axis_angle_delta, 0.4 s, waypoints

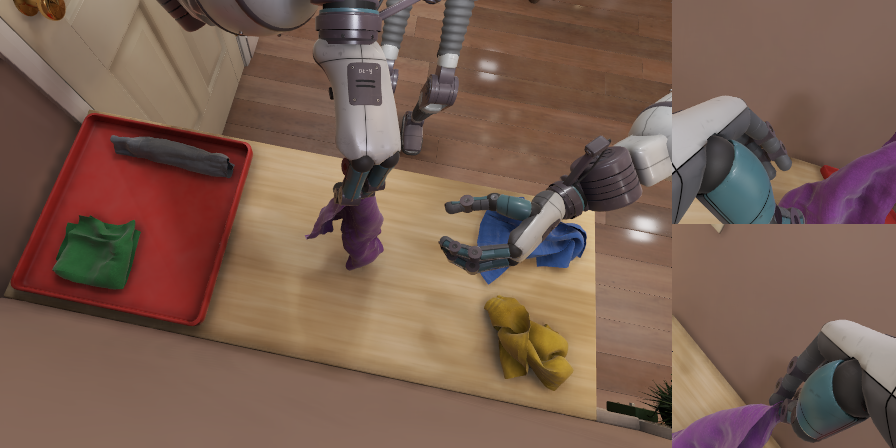R 783 -170 320, 22 -8 -97, 94 29 19, 0, tips 19 62 148, 32 69 156, 5 64 154. L 772 13 170, -7 -94 -34, -100 8 -1, 44, tips 21 -25 153, 30 -90 155, 6 -90 154. Base. Camera 980 -177 765, -29 -1 -96, -14 99 3

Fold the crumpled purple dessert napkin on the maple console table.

right position: -0.5 -0.3 0.7; rotation: -0.07 -0.31 -0.95 1.6; thumb: 0.7 2.0 -1.1; index: -0.3 -2.5 -1.2; middle: 0.1 -1.0 -0.5
left position: -0.3 -0.3 0.0; rotation: -0.73 0.47 0.49 2.7; gripper: 4.4; thumb: 0.0 0.0 0.0; index: 0.0 0.0 0.0; middle: 0.0 0.0 0.0
